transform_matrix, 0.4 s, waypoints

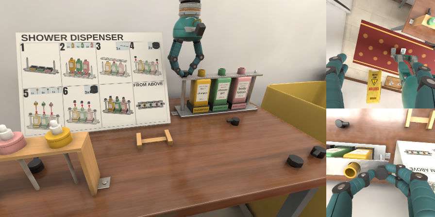R 587 -324 156, 1 0 -100, 15 99 1, 18, tips 0 -18 145, 12 17 146, -12 17 146. L 343 380 353, 0 0 -100, 0 -100 0, 126, tips 0 75 145, 12 -74 147, -12 -74 147. Base. Head -27 27. Camera 190 -42 265, 79 -40 -45, -45 -89 0
right matrix: -0.988 0.152 0.008 0.587 0.152 0.988 0.005 -0.324 -0.007 0.006 -1.000 0.156; gripper: 0.018; thumb: 0.000 -0.018 0.145; index: 0.012 0.017 0.146; middle: -0.012 0.017 0.146
left matrix: 1.000 0.000 0.002 0.343 0.000 -1.000 -0.001 0.380 0.002 0.001 -1.000 0.353; gripper: 0.126; thumb: 0.000 0.075 0.145; index: 0.012 -0.074 0.147; middle: -0.012 -0.074 0.147
base: 0.000 0.000 0.000
head: -0.471 0.472

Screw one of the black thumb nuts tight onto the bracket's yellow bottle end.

right matrix: -0.651 0.759 0.010 0.585 0.759 0.651 0.011 -0.323 0.002 0.015 -1.000 0.157; gripper: 0.004; thumb: 0.000 -0.001 0.138; index: 0.012 0.004 0.142; middle: -0.012 0.005 0.142
left matrix: 1.000 0.000 0.000 0.343 0.000 -1.000 -0.001 0.380 0.000 0.001 -1.000 0.352
